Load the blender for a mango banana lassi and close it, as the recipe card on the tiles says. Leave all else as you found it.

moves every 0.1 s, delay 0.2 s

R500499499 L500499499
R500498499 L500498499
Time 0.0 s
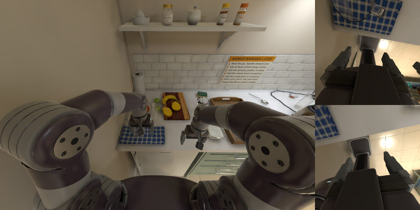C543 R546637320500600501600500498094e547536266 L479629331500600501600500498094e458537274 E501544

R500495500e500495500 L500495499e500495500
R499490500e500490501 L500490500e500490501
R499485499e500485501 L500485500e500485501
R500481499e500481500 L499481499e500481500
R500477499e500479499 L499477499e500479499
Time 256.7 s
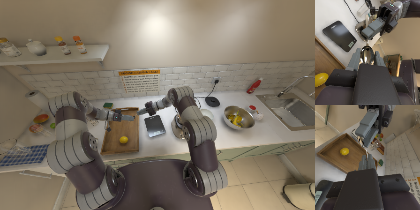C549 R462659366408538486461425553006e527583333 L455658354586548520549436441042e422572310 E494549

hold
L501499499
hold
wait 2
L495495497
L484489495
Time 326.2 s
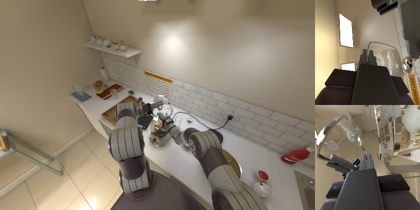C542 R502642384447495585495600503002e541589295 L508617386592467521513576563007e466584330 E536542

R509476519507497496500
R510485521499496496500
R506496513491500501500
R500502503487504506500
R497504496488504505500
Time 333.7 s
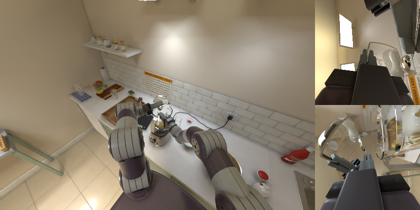C542 R503641384448502585501600498002e542585293 L508617386592467520513576563007e466584330 E536542

R506483501512506505500
R506473513514502500500
R506476520507500499500
R506485521499500500500
R505496512491500502500
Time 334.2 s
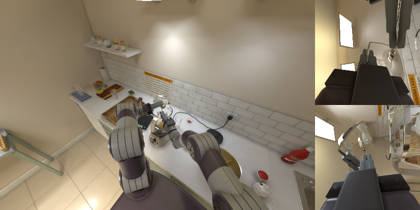C542 R507632385459478588490598519002e541590295 L508617386592467520513576563007e466584330 E536542

R502502501487500503500
R501504496487501503500
R500506494489501502500 L500497496
R500509493490500502500
R500511493490500502500
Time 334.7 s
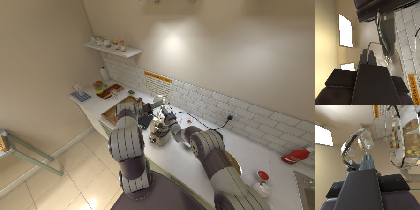C542 R508631389459489591487599506002e541585293 L508617386592468521512576563007e466584330 E536542

R500512493492500501500
R499513493
R499516493499501500500
R499517492501501500500
R500511494502500500500
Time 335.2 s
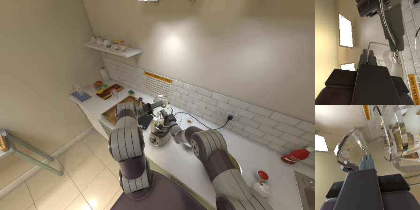C542 R508637386459499591485599494002e541583292 L508617386592468521513576564007e466584330 E536542

hold
hold
hold
hold
hold
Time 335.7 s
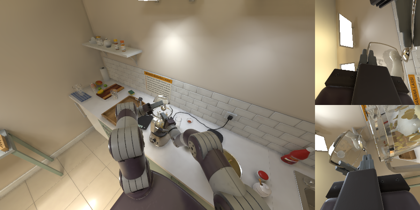C542 R508642385460498592485599496002e540587293 L508617386592467520513576563007e466584330 E536542

hold
hold
hold
hold
hold
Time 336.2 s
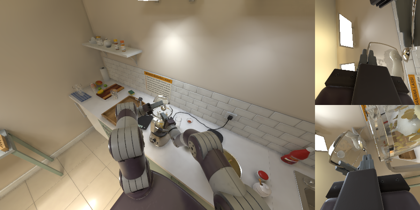C542 R508642385460498591485599495002e540587293 L508617386592467520513576563007e466584330 E536542

hold
hold
hold
hold
R506493487506500499500
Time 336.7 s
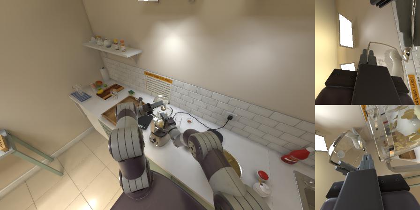C542 R508642385460498591485599495002e540587293 L508617386592467520513576563007e466584330 E536542

R511486480511500498500
R510477494512500498500
R507471512510500498500
R504479519503500500500
R502491517496500501500
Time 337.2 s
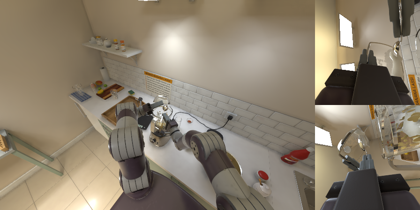C542 R511635383459487590488599509002e543586293 L508617386592467520513576563007e466584330 E536542

R502500506492500502500
R505504496490501502500
R506507492489501502500
R506508491490502502500
R505511492493502502500
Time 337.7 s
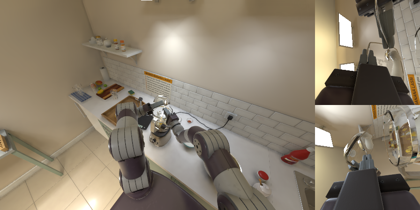C542 R512632387458492591486599503002e544583292 L508617386592468521513577563007e467584330 E536542

R502514494
R502518495499501500500
R501519495501501499500
R490510494504500498500
R477498492506498496500
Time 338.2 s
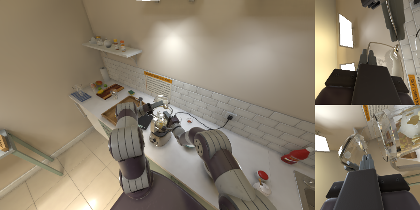C542 R513639384459499591485599495002e544585293 L508617386592467520513576564007e466584330 E536542

R471493492506497495500
R473491495507497495500
R486484506511497496500
R500478518514498497500
R507484522507499499500
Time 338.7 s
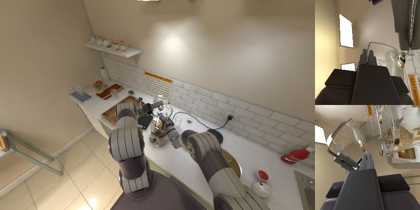C542 R502639382456493589492600504002e538587292 L508617386592467520513576563007e466584330 E536542

R507494519498500501500
R504501508492501502500
R500504496489501502500
R498504492485501502500
R497504492484501502500
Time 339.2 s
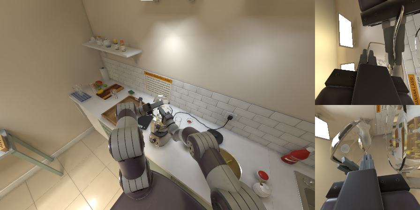C542 R503633391454488588492599509002e539588294 L508617386592468521513576563007e466584329 E536542

R498508493488501502500
R499512493
R500516493499500500500
R500517493501500499500
R500510494
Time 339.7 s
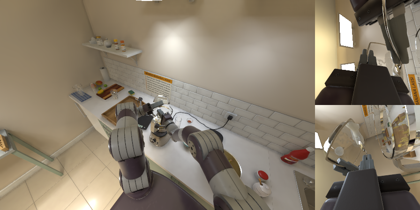C542 R501638388456502590489599493002e538585293 L508617386592467520513576564007e466584330 E536542

R500502496501500500500
hold
hold
R501499498
hold
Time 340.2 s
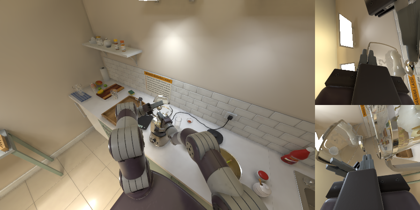C542 R501642386456501590490599494002e538587293 L508617386592467520513576563007e466584330 E536542

hold
hold
hold
hold
hold
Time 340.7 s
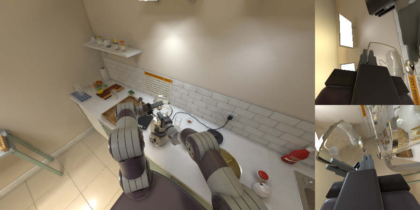C542 R501642386456501590490599494002e538587293 L508617386592467520513576563007e466584330 E536542

hold
hold
hold
hold
hold
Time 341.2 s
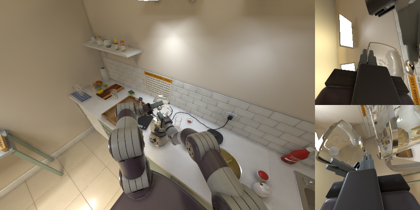C542 R501642386456501590490599494002e538587293 L508617386592467520513576563007e466584330 E536542

hold
hold
hold
hold
R506495488 L501496502493498500500
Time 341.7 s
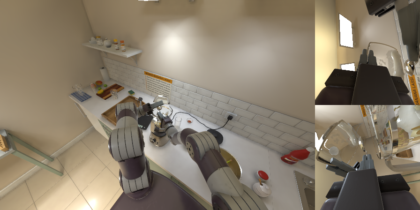C542 R501642386456501590490599494002e538587293 L508617386592467520513576563007e466584330 E536542

R513492479 L502493506486496500500
R515491475 L503491505484495501500
R516490475 L503491505484495501500
R519488477 L502492506483495500500
R521486479 L501493507483495500500
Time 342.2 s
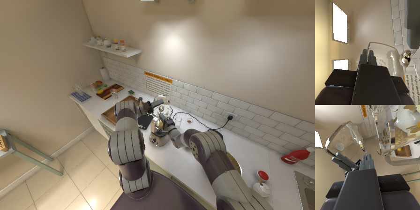C542 R506639378456501590490599494002e541580289 L509615389591474532509588546007e468577326 E536542

R523485479 L501493507484496501500
R524484480501500500500 L502493507484496501500
R521485484503498497500 L502492506484495500500
R515487488506496494500 L502492505484495500500
R510491491509495491500 L502493506483495501500
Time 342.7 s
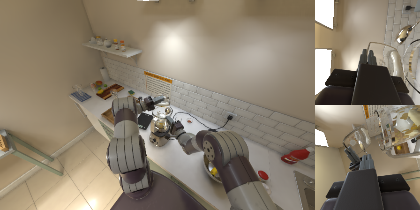C542 R517633368456501590490599494002e548572284 L509613394588487545506598518007e469570321 E536542

R507494493510495489500 L502494507484494501500
R506495495511495488500 L502494510484493502500
R506495495511494488500 L502494513484493502500
R506495495511494488500 L501494514485492501500
R507495496511495488500 L500495514485491501500
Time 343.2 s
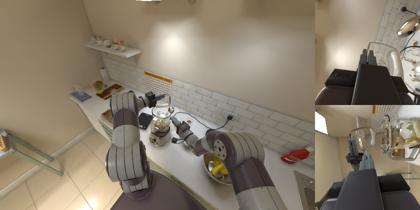C542 R523629364448496585508599510002e554571283 L510610399583505556504599486007e472561316 E536542

R507496496511495489500 L500496514485492501500
R508496495511495489500 L498498514485492500500
R508497495511495488500 L497499514484492499500
R508497496511495488500 L497500514484492499500
R508497496512495488500 L496501514484492499500
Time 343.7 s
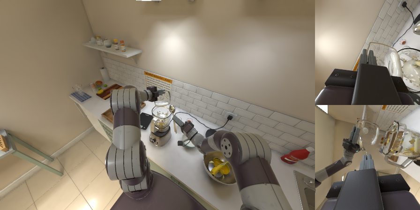C542 R526627363438492578528591532002e560572284 L510609408574525563507590457007e475556315 E536542

R509496496512495489500 L495502514485492498500
R509497496511495489500 L494503513485492497500
R509497496511495488500 L493503512484493497500
R509497496511495488500 L492505512484493497500
R508497495511495489500 L492506511485492496500
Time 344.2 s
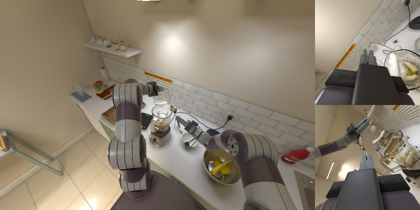C542 R531626362429491570543573553002e566574284 L507611417566542562517572433007e475554319 E536542

R509498495511495489500 L492506510485493495500
R509498495511495488500 L492505509484493495500
R509498495512495488500 L491504509484493495500
R509498495512495489500 L491503508485493494500
R510498496511495489500 L491504506485493494500
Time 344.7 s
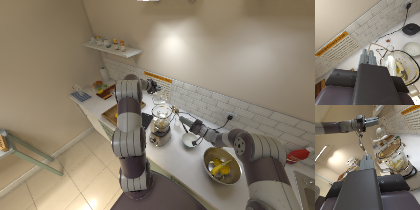C542 R536625360421494561551549571002e571574284 L503616424562556555532546417007e474556328 E536542

R510499496511495488500 L491505505485494493500
R510499495511495488500 L491505504485494493500
R510498495511494489500 L491505504484494493500
R510498495511495489500 L491505502485494492500
R510499495512495489500 L491506501485494492500
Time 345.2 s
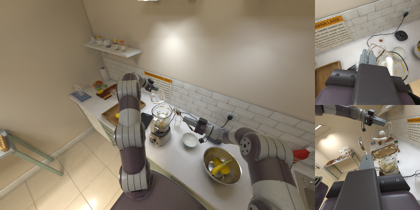C542 R541625358415501552551520583002e576575283 L497619428563564544546515412007e471561337 E536542

R510499495512495489500 L493505501486494491500
R511499495511495488500 L495504501487493490500
R511499496511495488500 L494504500488493490500
R511499496511494489500 L492505500487493490500
R510499496511494489500 L487508501487493491500
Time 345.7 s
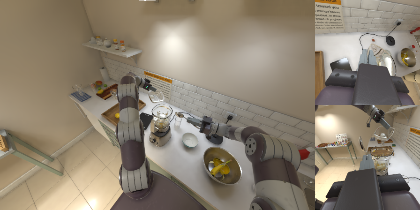C542 R547625357411510544543488590002e580575282 L493623431570564533557480420007e466572345 E536542

R510499496511495488500 L480511502488492491500
R511500496511495488500 L469516503491490493500
R511499496511495489500 L460521503494489496500
R511499495511494489500 L457524500497490498500
R512499495511494489500 L457527496498491499500
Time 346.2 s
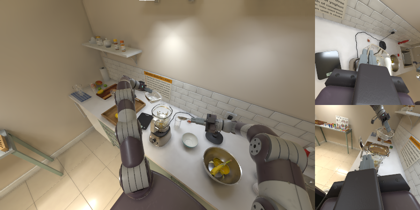C542 R552626356410521538529463588002e582574282 L483629432574560531562457435007e459580349 E536542

R512500496511494489500 L463532491499493499500
R512500497511495489500 L470537486499495500500
R507499497507497493500 L477540482499497500500
L482542479499498500500
R500499498 L485543477499498500500
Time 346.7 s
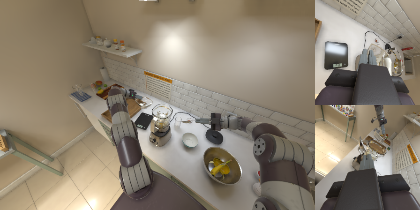C542 R559626355412532534510441580002e584574281 L462647430570559540570453446007e449588348 E536542

L486543477499498500500
L487543476499498500500
L488542475500497500500
L488543474500497500500
L489539476499497500500
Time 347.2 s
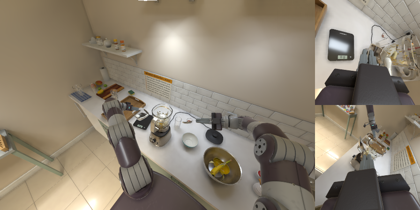C542 R560626355412534534508440579002e584574281 L453671419568559542572453449007e442596346 E536542

L494523484
hold
hold
hold
L501498498
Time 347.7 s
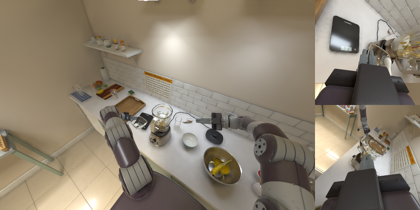C542 R560626355412534534508440579002e585574281 L449688411567559545574453452007e438603344 E536542

hold
B500503500
B500508500
B500513500
B500518500
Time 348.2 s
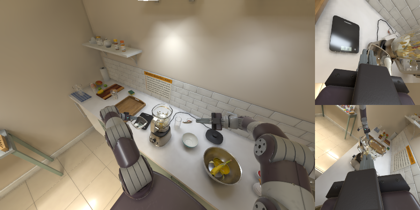C542 R559626355412533534508440579002e584574281 L449688411566560545574453452007e437603344 E536542

B500524500
B500529500
B499534500
R500499498 B499538500
B500542500
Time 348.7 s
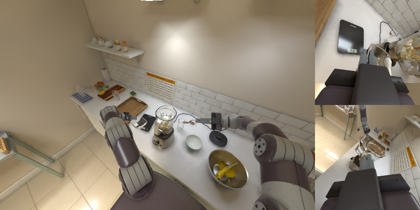C542 R559626355412534534508440579002e583574281 L449688411566560545574453452007e437604344 E536542

B500546501
B500550501
B500553500
B499557500
B499559500
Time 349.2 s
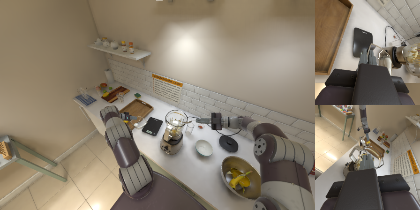C542 R559626355412534534508440579002e581574283 L449688411566560545574453452007e434604346 E536542

B500560500
B500562501
B499563501
B499564500
B500564500
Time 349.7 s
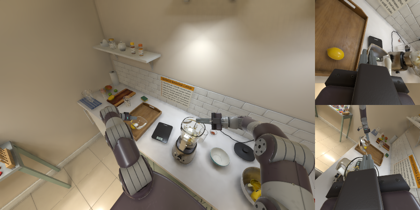C542 R560626355412534534508440579002e584574281 L449688411566560545574453452007e438604344 E536542

B500564500
B499563500
B499562500
B500559501
B500557501
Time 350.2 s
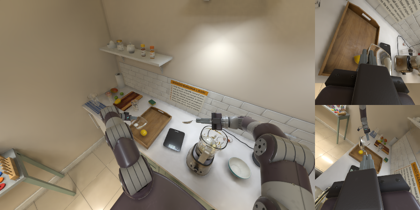C542 R560626355412534534508440579002e584574281 L449688411566560545574453452007e438603344 E536542

B499554500
B499552500
B500548500
B500544500
B500540500
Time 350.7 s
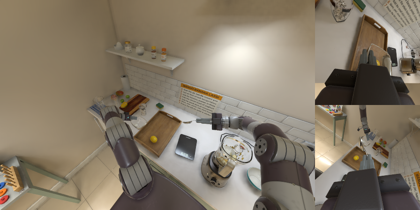C542 R560626355412534534508440579002e583574282 L449688410566560545574453452007e436603345 E536542

B500536500
B500531500
B499526501
B499520501
B500515500
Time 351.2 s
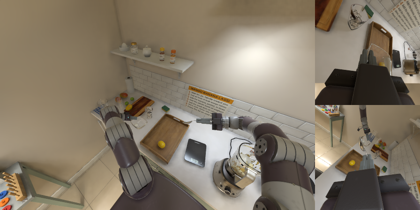C542 R560626354412534534508440579002e585574280 L450688410567560545574453452007e438603343 E536542

B500510500
B500505500
hold
hold
hold
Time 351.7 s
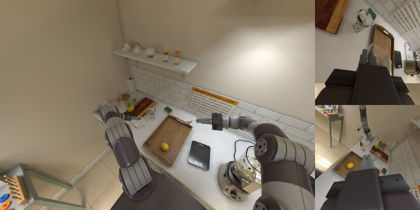C542 R560626354412534534508440579002e585574280 L450688410567560545574453452007e438603343 E536542

hold
hold
hold
hold
hold
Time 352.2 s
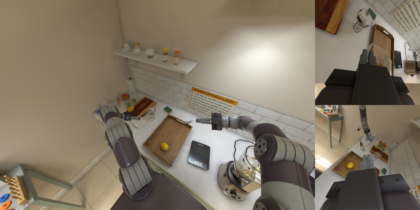C542 R560626355412534534508440579002e584574281 L449688411567560545574453452007e438603344 E536542

hold
E499513
E497535
E496554
E496555
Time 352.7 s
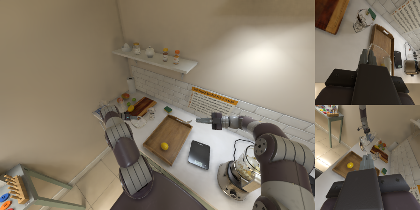C542 R560626355412534534508440579002e584573281 L449688411566560545574453452007e437603344 E536543

hold
hold
hold
hold
hold
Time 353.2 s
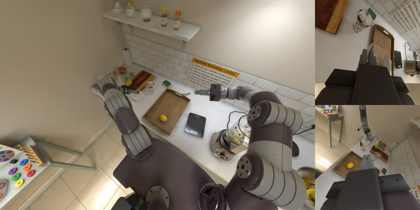C555 R557622359412534533506440579002e583569285 L446683413566560546575453454007e435599346 E535556

hold
hold
L499514499502498499500
L498530499504495498500
L498536499504494497500
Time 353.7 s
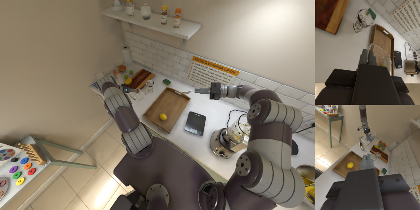C556 R557621359412534532506440579002e583569286 L445684413565559547575454453007e435601346 E535556

L498536499504494497500
L498537499504494497500
L498536498504494497500
L498532498503495498500
L499528498502496498500
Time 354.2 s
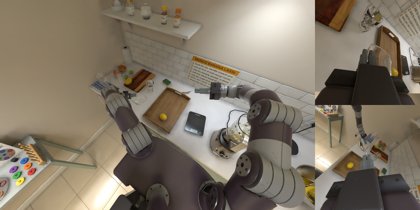C556 R557621359412534533506440579002e583569285 L445703414563553557577453457007e434618345 E535556

L499525498
L499521498501498499500
L500518498
L501516498
L501509498500500500500
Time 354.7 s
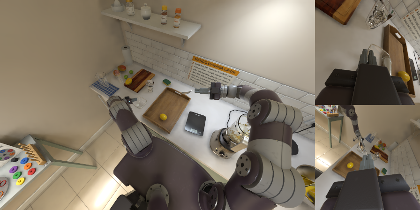C556 R557621359412534533506440579002e583569285 L444719414561549562579453460007e435637342 E535556

hold
L500498498
hold
hold
L500500498
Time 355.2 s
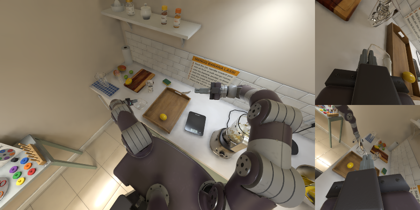C556 R557621359412534532506440579002e583569286 L444724414561549562579453460007e436643341 E535556

L500502498
L501503498
L501503498
L500497498
hold
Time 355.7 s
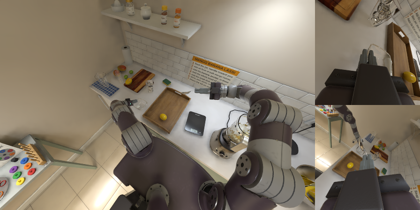C556 R557621359412534532506440579002e583569286 L444725414561549562579453460007e437646340 E535556

hold
hold
hold
hold
L502499498
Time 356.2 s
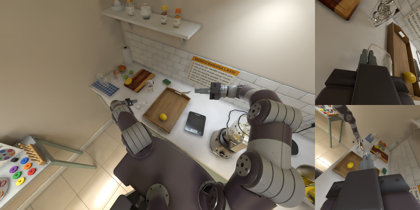C556 R557621359412534532506440579002e583569286 L444725414561549562579453460007e436646340 E535556

L502501498500500500527
L501501498
hold
hold
hold
